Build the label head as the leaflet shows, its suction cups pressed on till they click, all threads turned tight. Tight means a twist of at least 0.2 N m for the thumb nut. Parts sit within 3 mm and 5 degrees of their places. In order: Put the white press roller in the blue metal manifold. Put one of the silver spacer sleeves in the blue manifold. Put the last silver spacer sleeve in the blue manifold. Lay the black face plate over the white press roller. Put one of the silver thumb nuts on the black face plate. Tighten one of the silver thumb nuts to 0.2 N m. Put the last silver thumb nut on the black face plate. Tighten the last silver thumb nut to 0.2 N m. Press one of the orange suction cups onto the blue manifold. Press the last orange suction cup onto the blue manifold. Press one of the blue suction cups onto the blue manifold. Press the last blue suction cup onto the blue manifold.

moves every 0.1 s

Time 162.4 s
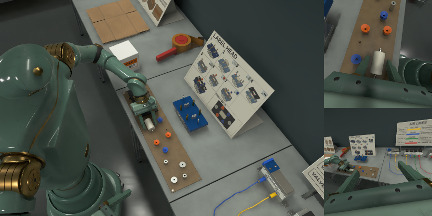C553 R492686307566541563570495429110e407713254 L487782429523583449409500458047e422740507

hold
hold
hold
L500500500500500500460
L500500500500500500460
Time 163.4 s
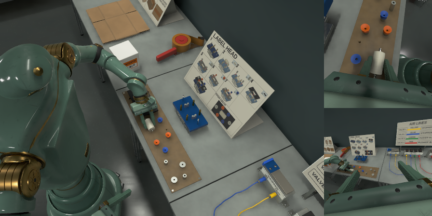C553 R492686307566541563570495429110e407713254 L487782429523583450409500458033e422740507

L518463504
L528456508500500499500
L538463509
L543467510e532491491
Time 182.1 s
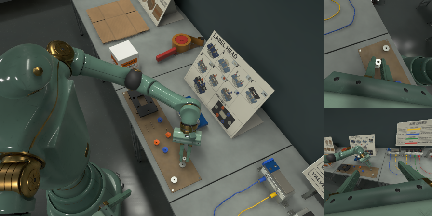C553 R492686307566541563570495429110e407713254 L523767381491579439401501515015e471730459

L497482555499481501500
L497483555499481500500
L496485556500481501500
L497486557500481501500e473503542
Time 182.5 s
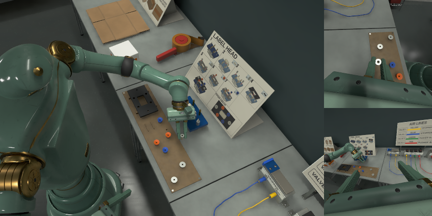C553 R492686307566541563570495429110e407713254 L522760404508579439401500487015e461733481

L498488558500481500500e471502539
L497489558500481500500e470500537
L497490558500481500500
L498491559500481500500
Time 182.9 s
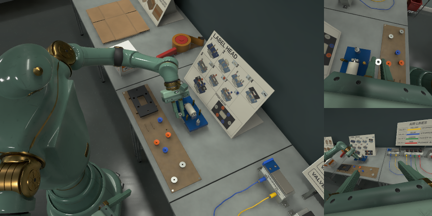C553 R492686307566541563570495429110e407713254 L521756428525578443408500461015e449733497

L499492559500480500500
L499494558500481501500
L499496557500482501500e472493522
L501500548500484500500
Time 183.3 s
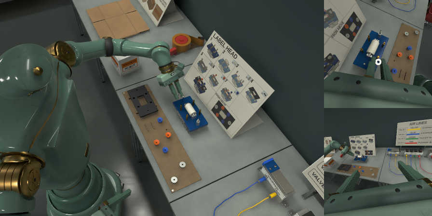C553 R492686307566541563570495429110e407713254 L521753452539578451422499437015e436729508

L503505533501488500500
L504506517501493500500
L503503507
hold
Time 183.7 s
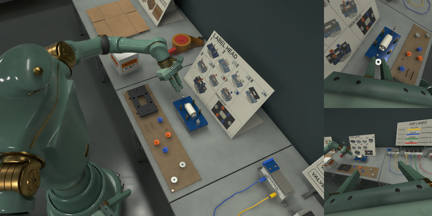C553 R492686307566541563570495429110e407713254 L522755461544579457430500428015e432729511

hold
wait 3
L499499499
hold
hold
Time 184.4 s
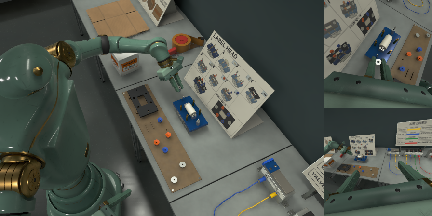C553 R492686307566541563570495429110e407713254 L522755461544579457430500428015e433729511

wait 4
L504500496
L509501492
L512501489
L512502490
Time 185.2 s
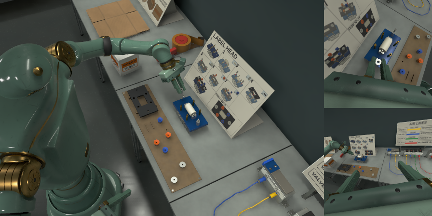C553 R492686307566541563570495429110e407713254 L525755458544579457430500429015e436730508

L507503493
L503505498
L500506500
L500507500
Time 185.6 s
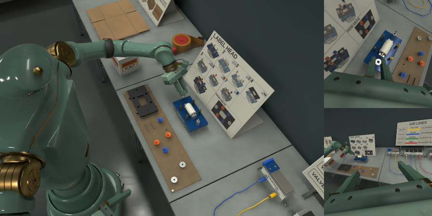C553 R492686307566541563570495429110e407713254 L527757457544579457430500429015e438731506

L500507500
L500506500
L499503500
L499501500
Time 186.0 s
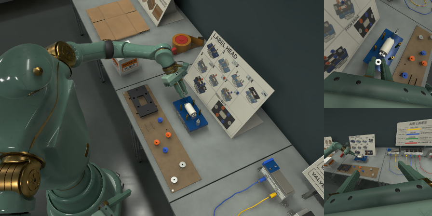C553 R492686307566541563570495429110e407713254 L527760457544579457430500429015e437732506

hold
hold
L500506500
L500513500
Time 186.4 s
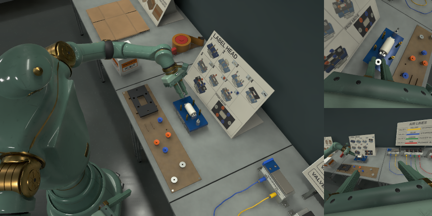C553 R492686307566541563570495429110e407713254 L527762457544579457430500429015e437732506

L500518500
L500517500
L500514500
L499509500
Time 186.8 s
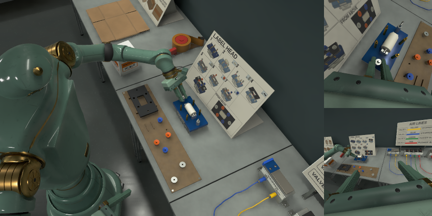C553 R492686307566541563570495429110e407713254 L527768457544579457430500429015e436735505

L499505500
L500501500500499500500
hold
hold
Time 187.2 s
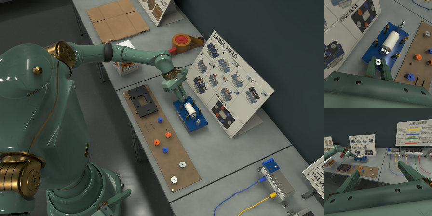C553 R492686307566541563570495429110e407713254 L527769457544579457431500428015e436735504

L500500500500500500523
hold
hold
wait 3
L498490500500501500540
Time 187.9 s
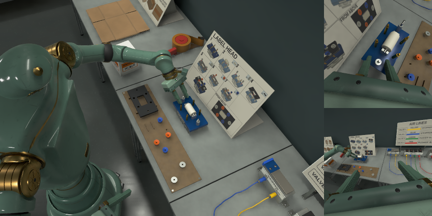C553 R492686307566541563570495429110e407713254 L527769457544579457431500428038e436735504

L494482501500502500540
L480481506501505500540e488491513
L464487511502507501534
L454493513501509501500
